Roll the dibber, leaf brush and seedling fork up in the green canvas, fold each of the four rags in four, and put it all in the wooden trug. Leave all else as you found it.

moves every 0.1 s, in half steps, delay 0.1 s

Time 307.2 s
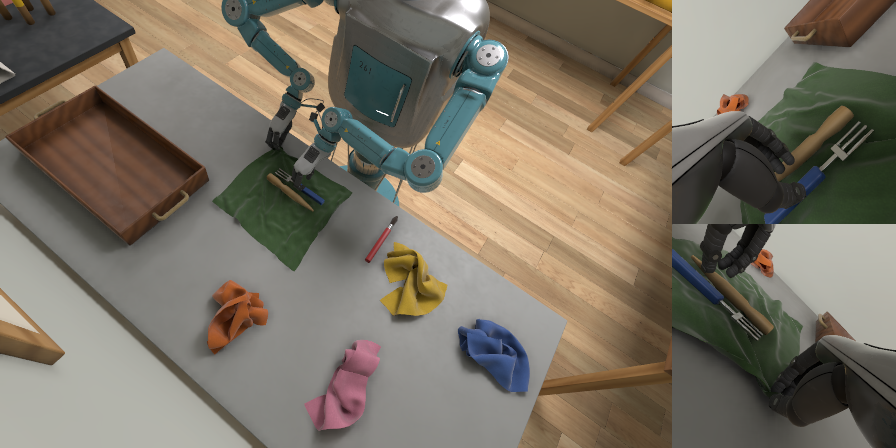C561 R479742454490598486442483420000t516543622i521556624m505557623e446676527 L503732413500600500564500577026t515474625i521433625m503432625e577677387

L519490488500528500500t500501500e533474470
L524488482500530500500
L532488476500530500500
L537490472502532499500
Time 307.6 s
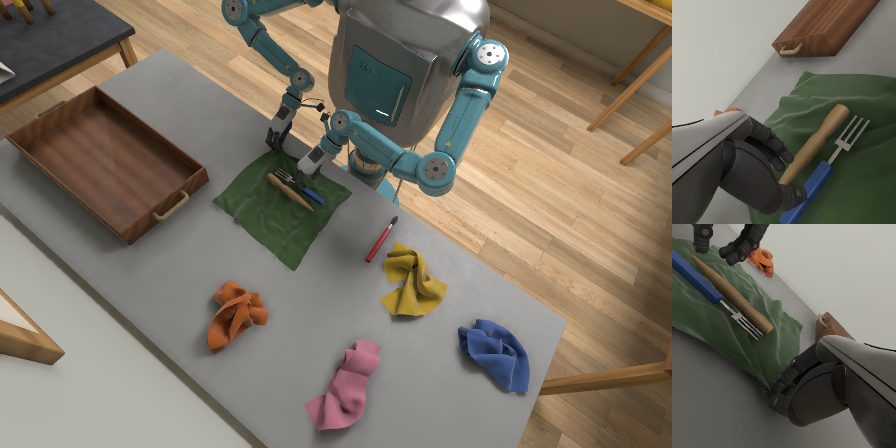C561 R479742454490598486442483420000t516543622i521556624m505557623e446676527 L506729411499600500577501563029t515475625i521431625m504431626e583672381

L544492469502534499500
L550492463500534500500
L557492460500534500500
L561492454500536500500e589454478
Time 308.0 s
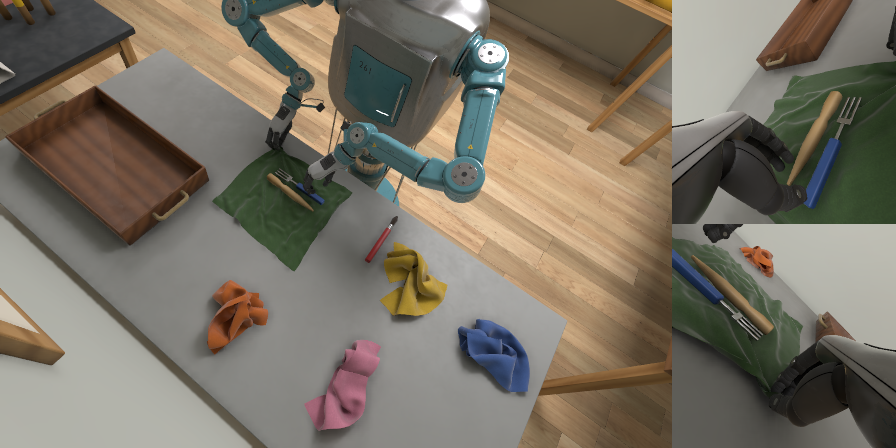C561 R479742454490598486442483420000t516543622i521556624m505557623e446676527 L515727404500600500590500543029t515476625i521431625m504431626e598666375

L562496453502538499500e588448484
L564496452502536499500e586450491
L565498454502536499500e578452497
L564498455502536499500
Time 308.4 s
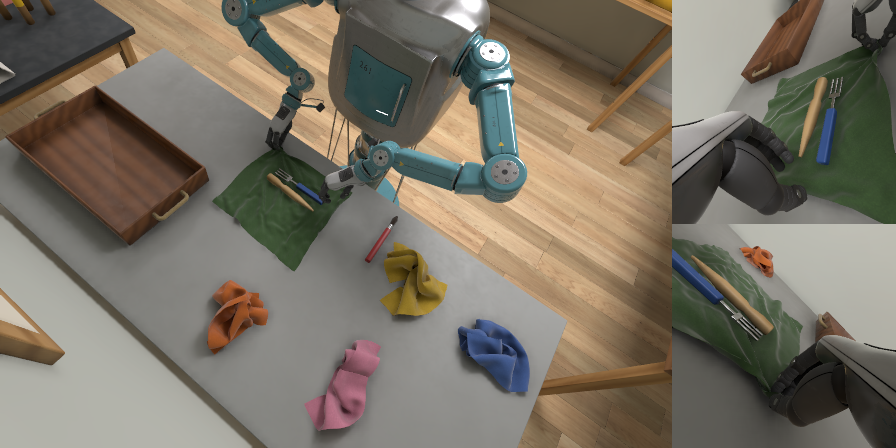C561 R479742454490598486442483420000t516543622i521556624m505557623e446676527 L528726395500600500598500518029t515476625i521431625m504431626e617657372

L559498456500536500500
L556498458500536500500
L552502463500534500500
L551504464499532498500
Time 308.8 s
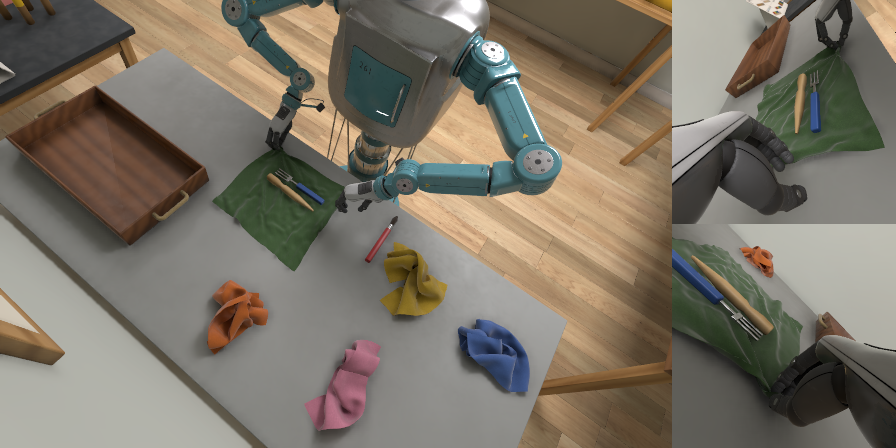C561 R479742454490598486442483420000t516543622i521556624m505557623e446676527 L541726386500600500600500492029t515476625i521431625m504431626e629647372

L550510467499532498500
L547512470502532499500
L545514474502530499500
L544514475500528500500
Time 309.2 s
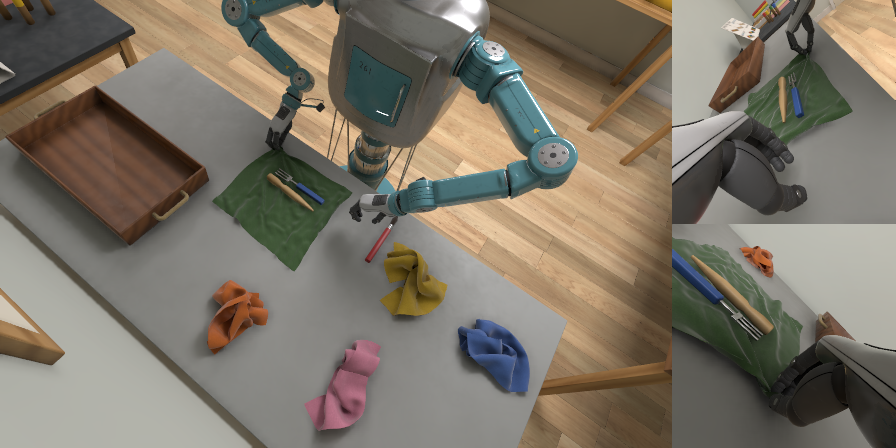C561 R479742454490598486442483420000t516543622i521556624m505557623e446676527 L551727379500600500596500470029t515476625i521431625m504431626e636645374

L543514478500526500500
L539514478500524500500
L537514480500522500500
L531512482500518500500
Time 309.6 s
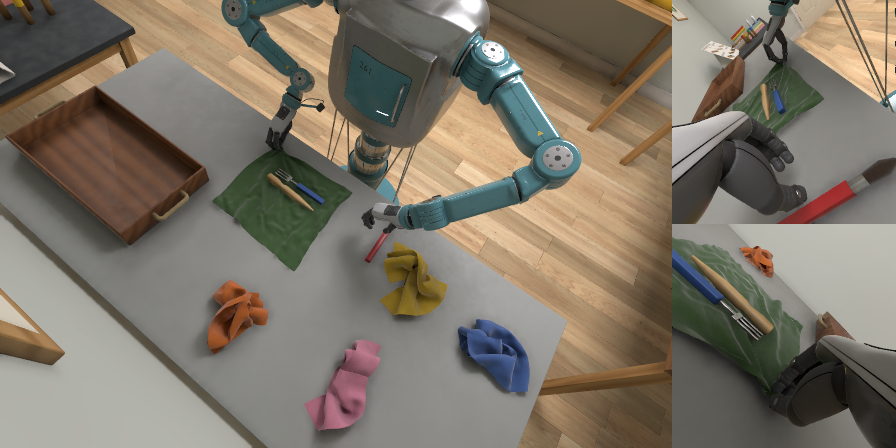C561 R479742454490598486442483420000t516543622i521556624m505557623e446676527 L560730374500600501588500453029t515476625i521431625m504431626e640648376

L519508488500512500500
hold
hold
hold
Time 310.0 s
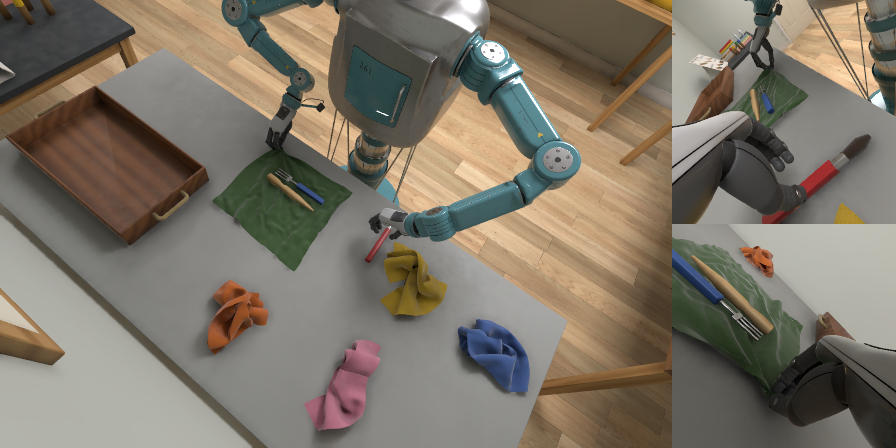C561 R479742454490598486442483420000t516543622i521556624m505557623e446676527 L564732372500600501584501445029t515476625i521431625m504431626e641650377

L495524494499500498500e482502493
L490546487
L493552490497500500500
L498542497
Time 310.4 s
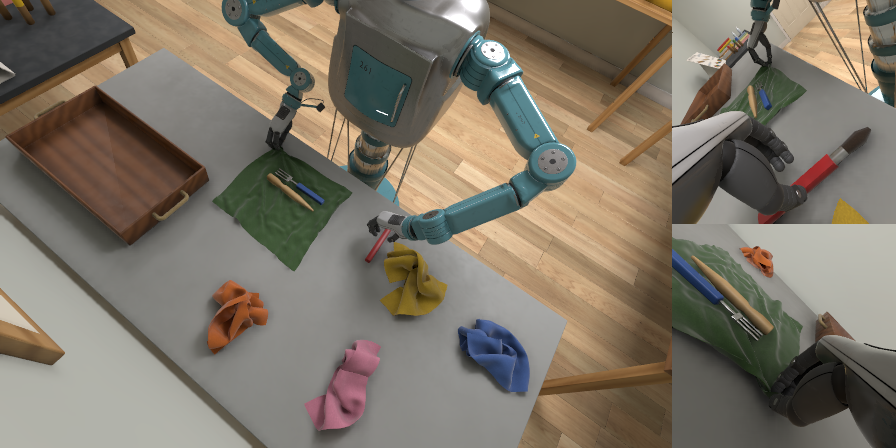C561 R479742454489598486442483420000t516543622i521556624m505557623e446676527 L563736371500600500584500445029t515476625i521431625m504431626e638651376

L502528499
L500516500
hold
L500502500
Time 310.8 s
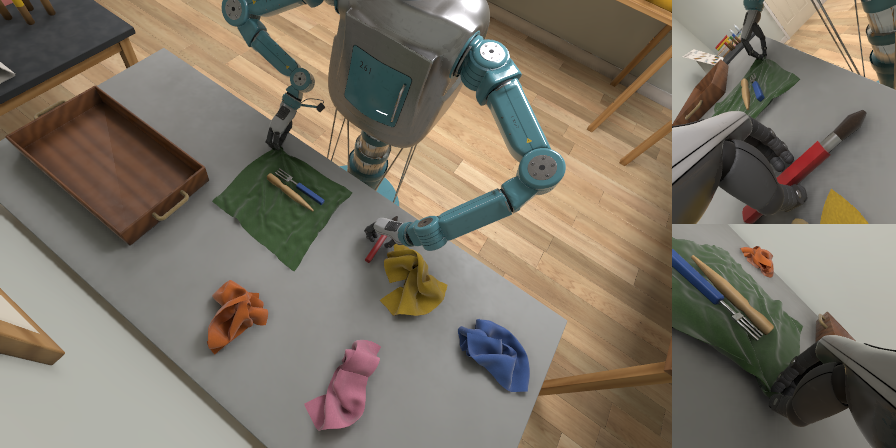C561 R479742454490598486442483420000t516543622i521556624m505557623e446676527 L563743370500600499584500445029t515476625i521431625m504431626e636654376

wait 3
Lt500494500i500505500m500505500
hold
Lt500494500i500505500m500505500
Lt500495500i500505500m500506500
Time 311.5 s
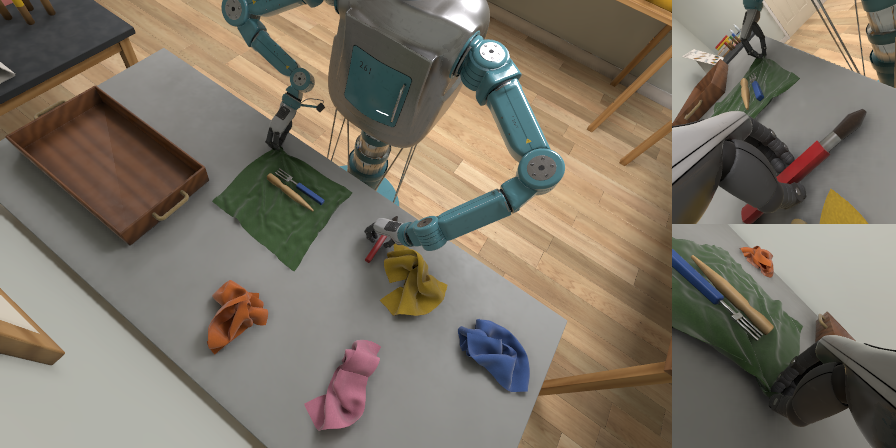C561 R479742454490598486442483420000t516543622i521556624m505557623e446676527 L563743370500600499584499445022t515472625i521434625m504434626e636654376

Lt500495500i500505500m500506500
Lt500495500i500505500m500506500
Lt500496499i500502499m500501499
Lt501490497i500505498m500502498
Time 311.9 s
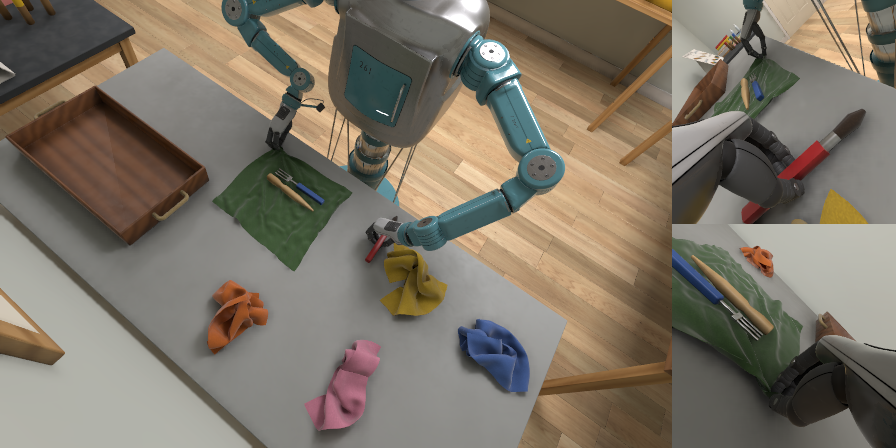C561 R479742454490598486442483420000t516543622i521556624m505557623e446676527 L563743370500600499584499445015t515469625i521439626m504439626e636654376

Lt501484494i499508497m500504497
Lt501483494i499509497m500506497
Li499511497m500507498
hold
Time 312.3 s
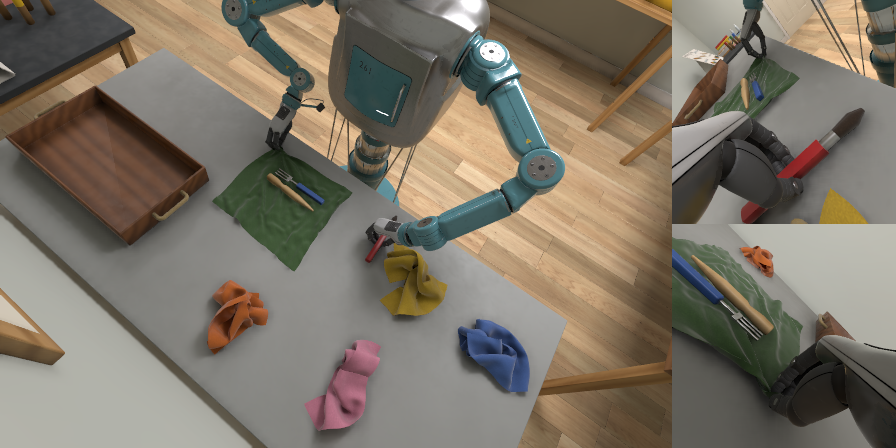C561 R479742454490598486442483420000t516543622i521556624m505557623e446676527 L563743370500600499584499445013t515467624i521439625m504439625e636654376

hold
L498474501i500511496
L497452502
L492444503
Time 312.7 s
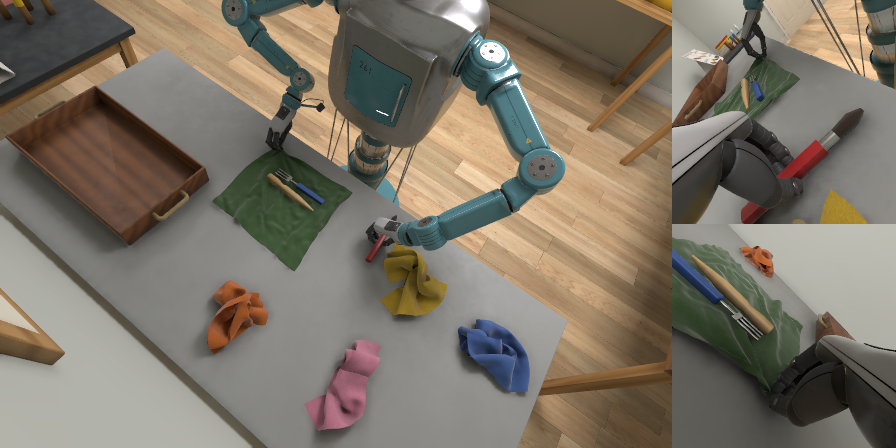C561 R479742454490598486442483420000t516543622i521556624m505557623e446676527 L563742370500600499584499445013t515467624i521439626m504439626e636654376

L492452506502498499500
L490466507502490499500e507478500
L487482510500480500500
L482490513500474500500
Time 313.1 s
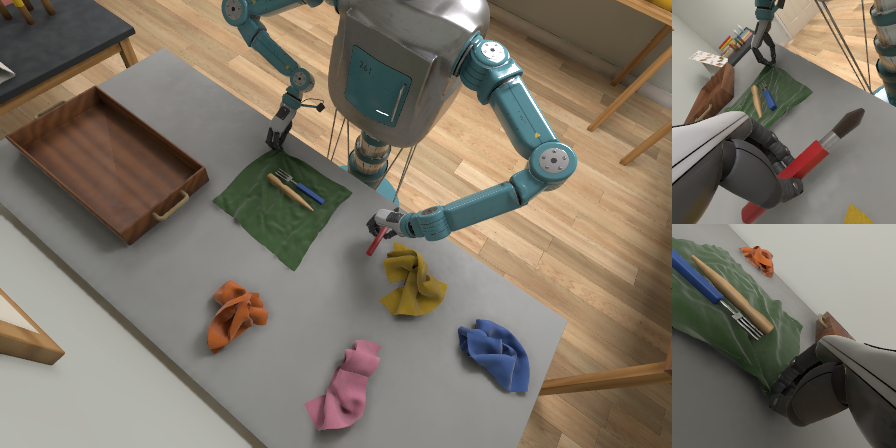C561 R479742454490598486442483420000t516543622i521556624m505557623e446676527 L562732371501600500585499448013t515467624i521439625m504439626e639649376

L478492517500472500500
L473492520500470500500
L468492524500468500500
L464492529500468500500
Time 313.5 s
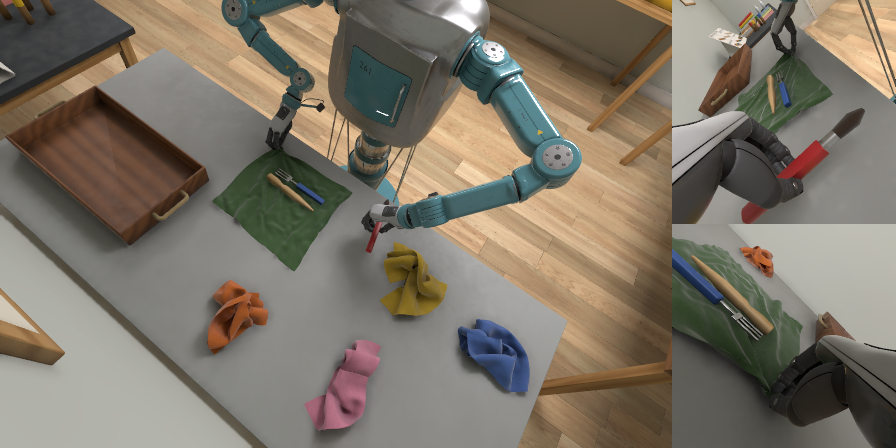C561 R479742454490598486442483420000t516543622i521556624m505557623e446676527 L557730374501600499594499466013t515467624i521439625m504439626e639646376

L459492536500466500500e478492491
L454494539501466502500e477510492
L450494543501464502500
L445496544500464500500
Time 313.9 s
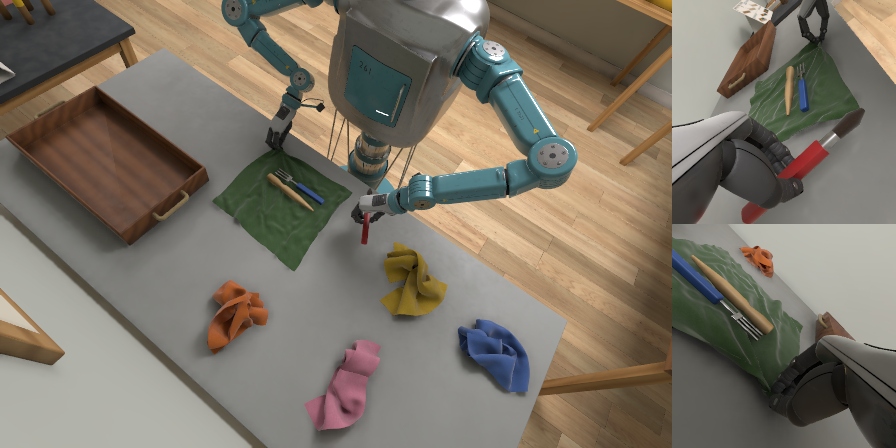C561 R479742454490598486442483420000t516543622i521556624m505557623e446676527 L549728381501600500599499488013t515467624i521439625m504439626e635645374

L442494543500462500500
L441496544500462503500
L439496548500462503500
L438496551500464503500
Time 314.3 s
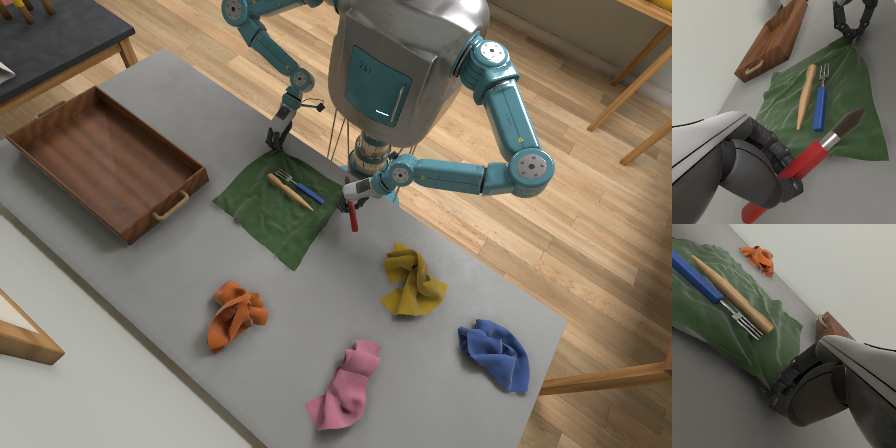C561 R479742454490598486442483420000t516543622i521556624m505557623e446676527 L537728391501600500599499514013t515467624i521439625m504439626e626654372

L440496550500464500500e414540502
L442498549500464500500e408536507
L443500548500466500500e406536515
L448500547500468500500e410536520
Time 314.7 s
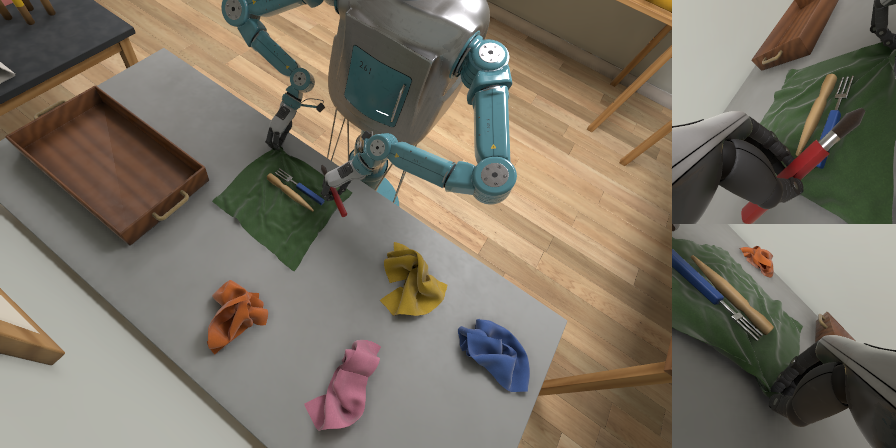C561 R479742454489598486442483420000t516543622i521556624m505557623e446676527 L525727401501600500592499539013t515467624i521439625m504439626e608663373

L451500544500468500500e413534528
L452506543500470500500e417532532
L452512543502472499500
L455518544502474496500
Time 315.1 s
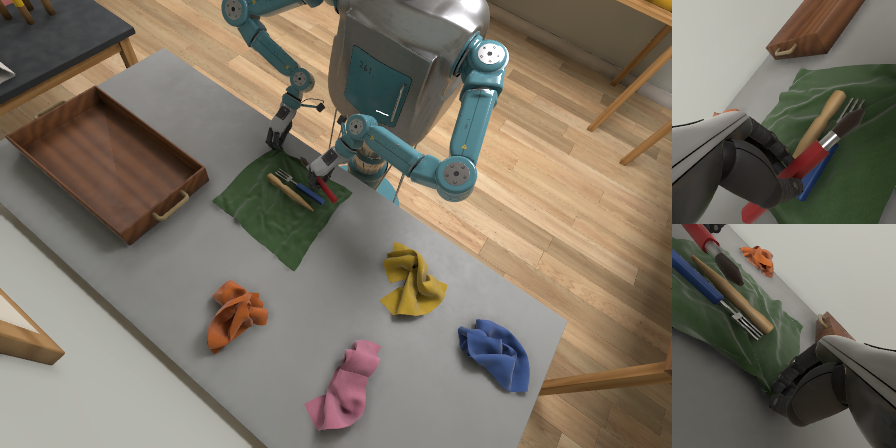C561 R479742454489598486442483420000t516543622i521556624m505557623e446676527 L514727410501600501580499560013t515467624i521439625m504439626e590670378

L457522542502474496500
L460524540502476499500
L463524538502478499500
L466522535502482499500e452518543
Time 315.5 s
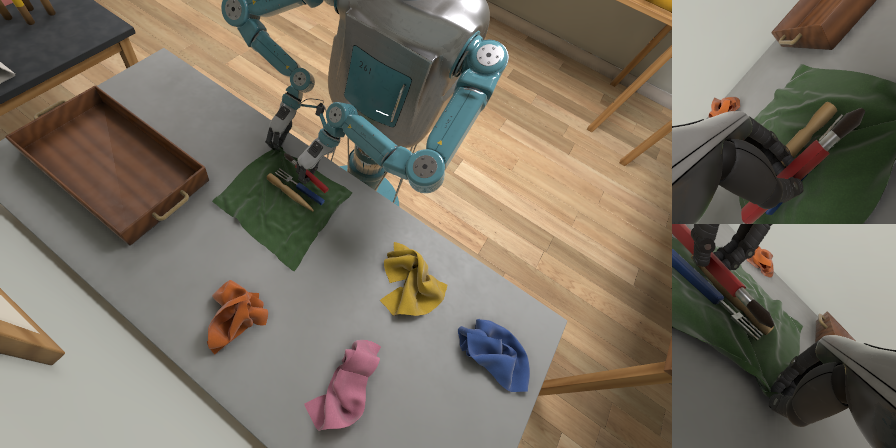C561 R479742454490598486442483420000t516543622i521556624m505557623e446676527 L505732419503600503568496573013t515467624i521439625m504439626e576677387

L470520530502484499500e459512538
L483512518502490499500
L495504506500496500500
L500500500
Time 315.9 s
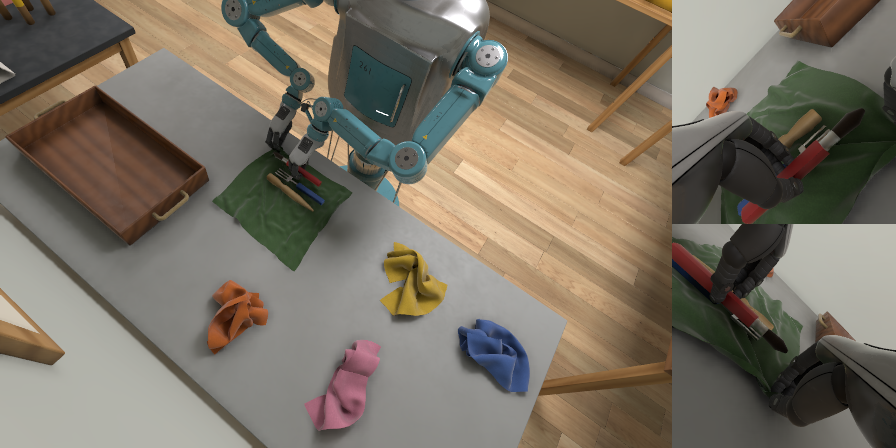C561 R479742454490598486442483420000t516543622i521556624m505557623e446676527 L499736425504600505559494581013t515467624i521439625m504439626e568680395

hold
hold
L503508500
L504516499498502501500
L506522498497504502500
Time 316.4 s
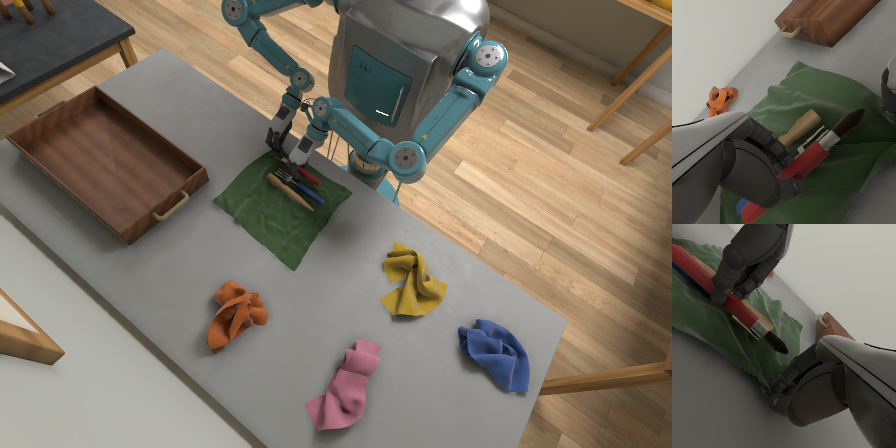C561 R479742454490598486442483420000t516543622i521556624m505557623e446676527 L499736425503600504559495581013t515467624i521439625m504439626e568680395

L506520498
L504512499
hold
hold
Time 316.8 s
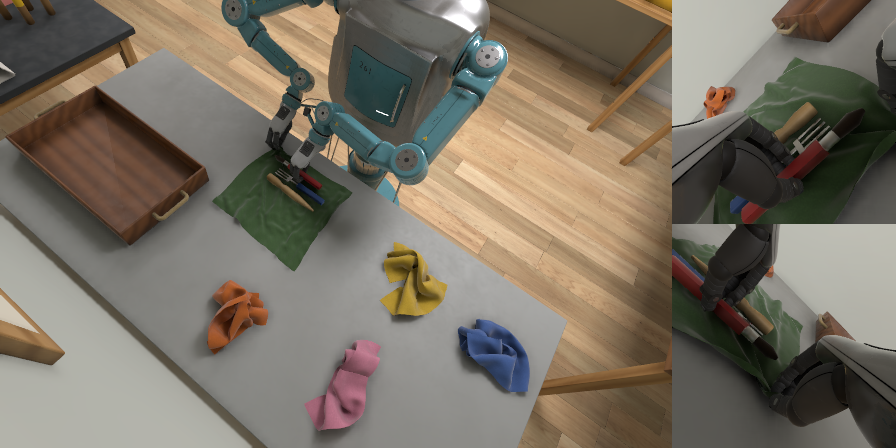C561 R479742454490598486442483420000t516543622i521556624m505557623e446676527 L500740425502600503560496580013t515467624i521439625m504439626e569682395

L500500500
L500504500
L500506500
L500508500
L500508500m501507496
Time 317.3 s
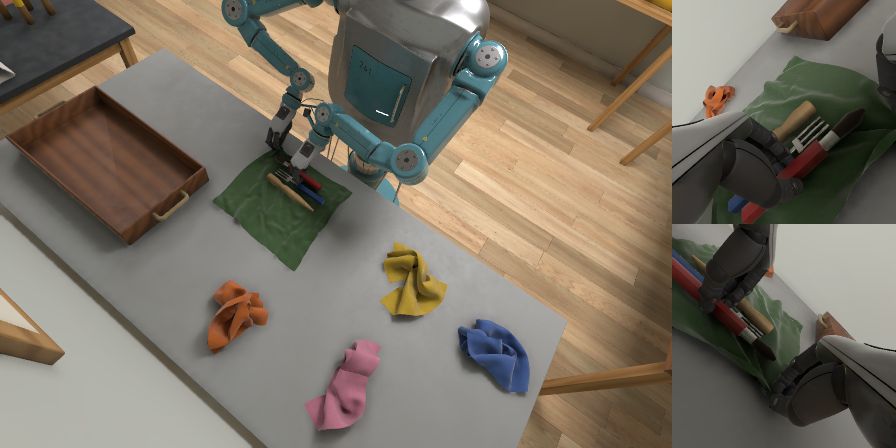C561 R479742454490598486442483420000t516543622i521556624m505557623e446676527 L500741425502600503560496580013t515467624i521439625m504439626e570682396

L500510500
L500508500
L500500500
Li499509497m500505498
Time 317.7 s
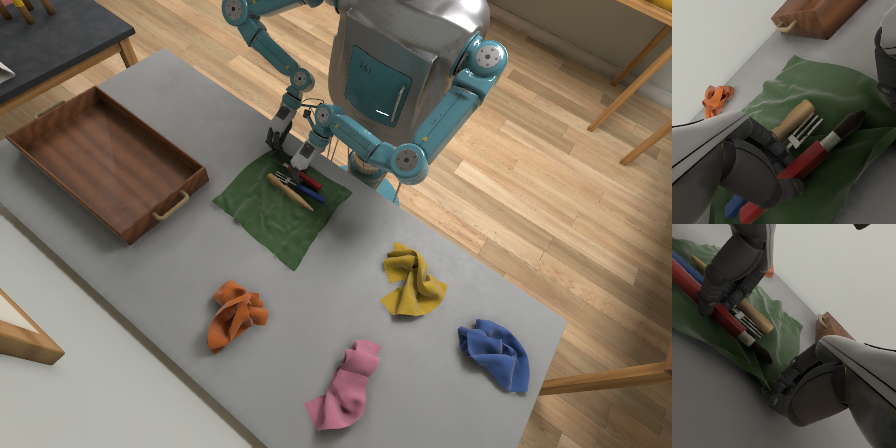C561 R479742454490598486442483420000t516543622i521556624m505557623e446676527 L500742425502600502560497580012t515468624i521440625m505440625e570683396

hold
hold
hold
L500500500
Lt500488497i500507498m500504499
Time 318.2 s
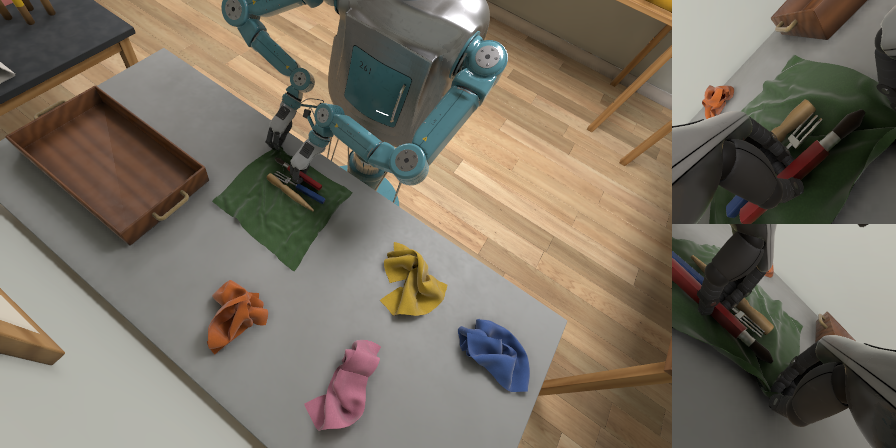C561 R479742454490598486442483420000t516543622i521556624m505557623e446676527 L500742425502600503560496580013t515467624i520440625m505440625e570683396

Lt500496499i500502499m500502499
Lt500501500i500499500m500499500
Lt500501500i500499500
Lt500502500i500498500m500498500
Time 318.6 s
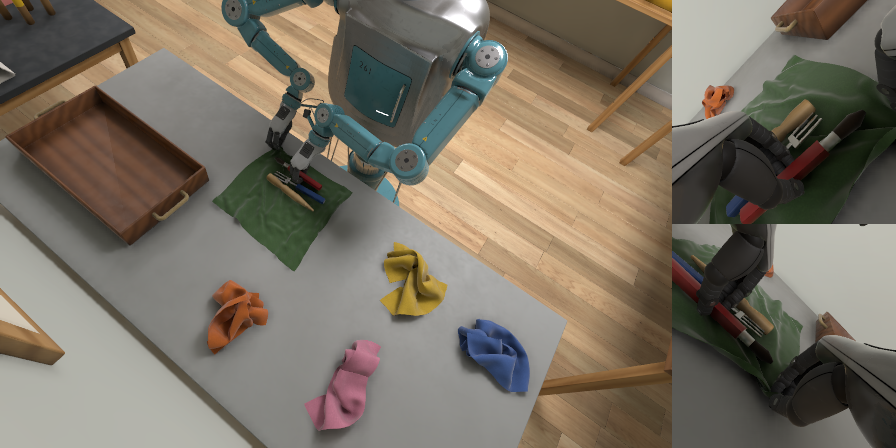C561 R479742454490598486442483420000t516543622i521556624m505557623e446676527 L500741425502600503560496580015t515469625i521438625m504439625e570683396

Lt500502500i500498500m500497500
Li500498500m500497500
Lm500497500
hold
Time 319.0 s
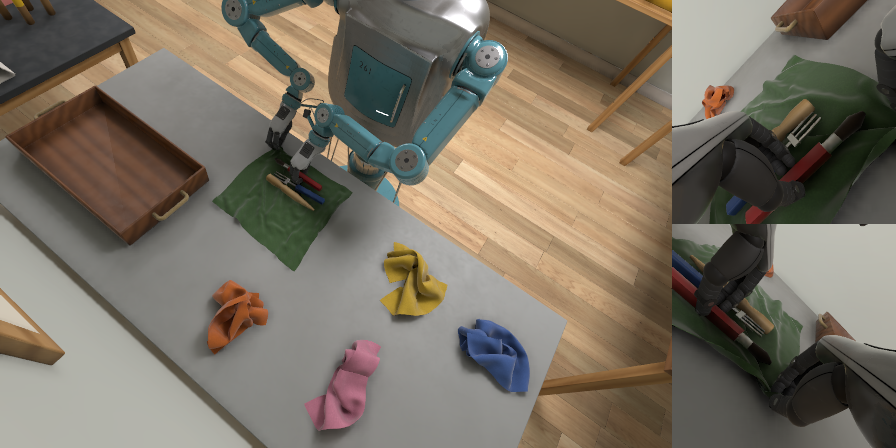C561 R479742454490598486442483420000t516543622i521556624m505557623e446676527 L500741425502600503560496580020t515471625i521436625m504436625e570683396

Lm500498500
hold
hold
hold
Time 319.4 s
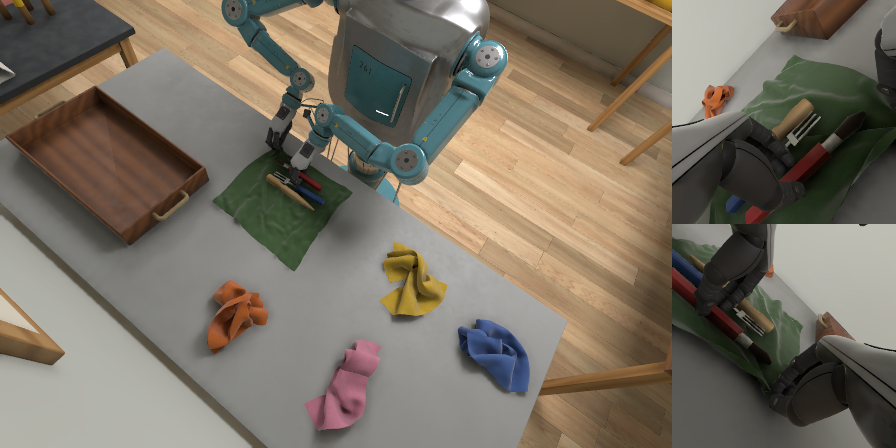C561 R479742454490598486442483420000t516543622i521556624m505557623e446676527 L500741425502600503560496580021t515471625i521436625m504435625e570683396

L501474502
L503448500500502500500t500503500i500497500m501498500
L509450498498508501500t500508500i500492500m500492501
L516470495498516501500t500513500i500486500m500487501
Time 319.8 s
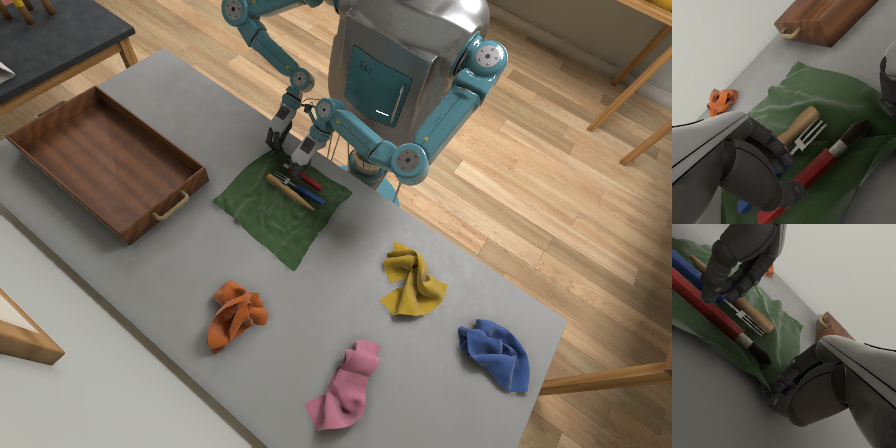C561 R479742454490598486442483420000t516543622i521556624m505557623e446676527 L500735425502600503561497579023t515473625i521435625m505433625e569681395

L528484487498526501500t500513500i500487500m499488500
L540490480498532501500e550476453
L555494474498536501500e566472445
L564494469498536501500e582470443
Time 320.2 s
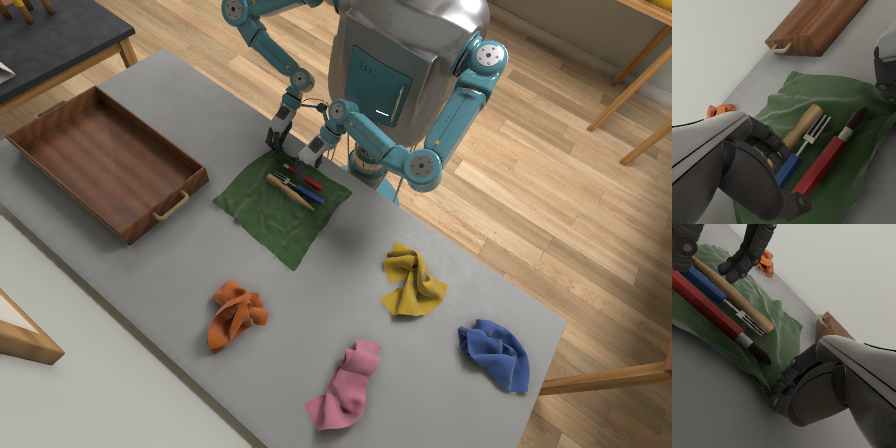C561 R479742454490598486442483420000t516543622i521556624m505557623e446676527 L507731422501600501575499566050t515486625i521421625m504421625e576677387

L569496466500536500500m500499500e592468449
L568498467500536500500e595466456
L561500472498536501500e589468466
L553504478500534500500e579470476
